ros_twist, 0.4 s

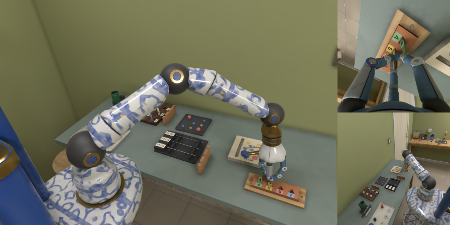R 407 -477 875, -12 -15 -98, 99 2 -12, 1, tips 0 -6 146, 9 5 146, -8 5 146. Base. Camera -256 -523 1589, 69 47 -56, 51 -86 -10

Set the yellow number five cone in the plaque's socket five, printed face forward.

twist: {linear: {x: 0.001, y: 0.002, z: -0.007}, angular: {x: 0.00, y: 0.00, z: 0.00}}
gripper: {position: 0.000}
thumb: {thumb_x: 0.000, thumb_y: -0.012, thumb_z: 0.007}
index: {index_x: 0.010, index_y: 0.009, index_z: 0.007}
middle: {middle_x: -0.011, middle_y: 0.006, middle_z: 0.006}
cmd_vel: {linear: {x: 0.000, y: 0.000}, angular: {z: 0.000}}
